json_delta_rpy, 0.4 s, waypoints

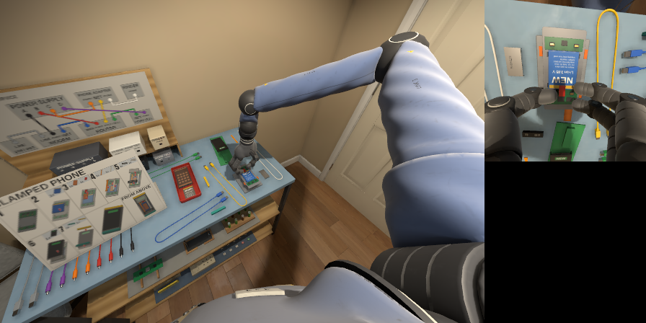R 677 -175 68, -1 7 -100, -26 96 7, 24, tips 0 -24 159, 15 23 160, -15 22 160. Base. Head -15 45. Camera 135 -27 695, 68 -17 -71, -25 -97 0

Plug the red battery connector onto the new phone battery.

{"arm": {"position": {"x": 0.5, "y": 16.4, "z": -9.3}, "rotation": {"roll": -4.3, "pitch": -0.8, "yaw": 0.5}, "thumb": {"thumb_x": 0.0, "thumb_y": 0.6, "thumb_z": 0.0}, "index": {"index_x": 0.0, "index_y": -0.4, "index_z": -0.1}, "middle": {"middle_x": 0.0, "middle_y": 0.1, "middle_z": -0.1}}}
